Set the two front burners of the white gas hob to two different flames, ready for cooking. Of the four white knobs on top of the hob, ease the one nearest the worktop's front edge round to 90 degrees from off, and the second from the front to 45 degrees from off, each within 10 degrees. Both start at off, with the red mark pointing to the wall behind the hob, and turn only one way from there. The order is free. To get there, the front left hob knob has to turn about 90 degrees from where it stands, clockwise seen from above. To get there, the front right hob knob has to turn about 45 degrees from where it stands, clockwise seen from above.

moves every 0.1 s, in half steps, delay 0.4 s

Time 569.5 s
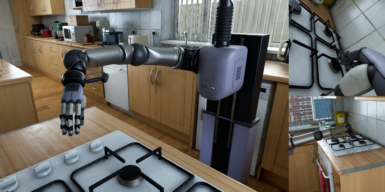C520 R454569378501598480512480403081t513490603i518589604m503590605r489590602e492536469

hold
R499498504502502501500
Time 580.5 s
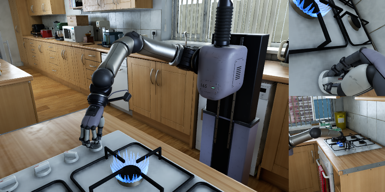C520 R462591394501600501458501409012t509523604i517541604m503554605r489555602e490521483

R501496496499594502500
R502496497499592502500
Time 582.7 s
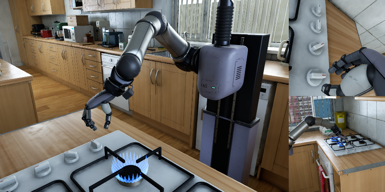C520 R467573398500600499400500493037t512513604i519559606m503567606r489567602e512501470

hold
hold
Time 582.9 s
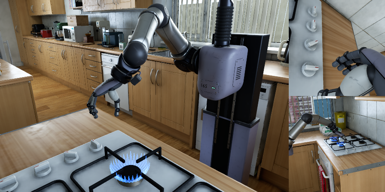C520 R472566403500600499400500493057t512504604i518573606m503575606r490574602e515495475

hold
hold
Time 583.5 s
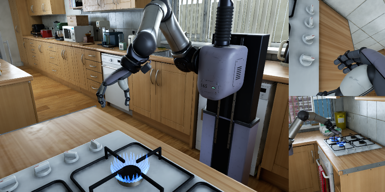C520 R477563406500600500400500493060t513503604i518575605m503575606r490575602e516493478

hold
hold
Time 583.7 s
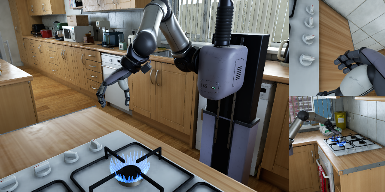C520 R477563406500600500400500493060t513503604i518575605m503575606r490575602e516493478

hold
hold
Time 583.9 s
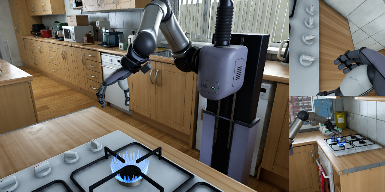C520 R477563406500600500400500493060t513503604i518575605m503575606r490575602e516493478

hold
hold
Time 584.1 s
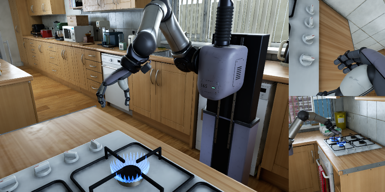C520 R477563406500600500400500493060t513503604i518575605m503575606r490575602e516493478

done
